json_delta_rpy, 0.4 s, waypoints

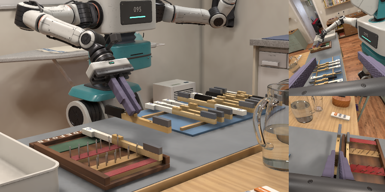R 611 -562 120, 72 -12 -68, -17 -99 -1, 11. L 383 221 466, -12 -92 -38, -97 18 -13, 128. Base. Camera 1412 -1457 423, -63 74 -22, 77 64 -3

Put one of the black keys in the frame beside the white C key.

{"right": {"position": {"x": 6.8, "y": -63.3, "z": -12.5}, "rotation": {"roll": -0.4, "pitch": -0.1, "yaw": -0.1}, "grip": 0.00}, "left": {"position": {"x": 0.0, "y": 0.0, "z": -0.1}}}
